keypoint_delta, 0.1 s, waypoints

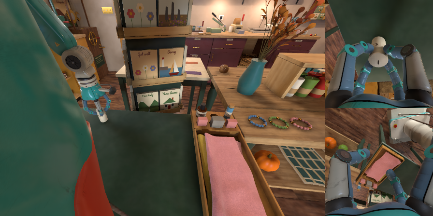R 330 79 -48, -1 100 1, -95 -1 30, 44, tips 0 -29 123, 96 0 109, 0 28 123, -95 0 110. L -265 333 405, 0 100 1, 56 1 -83, 27, tips 0 20 123, 21 0 123, 0 -20 123, -19 0 123. Base. Head 52 38. Camera 393, 0 62 79, 100 0 0

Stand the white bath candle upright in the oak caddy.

R500500501505500498497501501t500499500i499500500m500500500r499500499 L541461500492500511508501487t500490496i486500494m500515494r513500494 B500500499 E497501
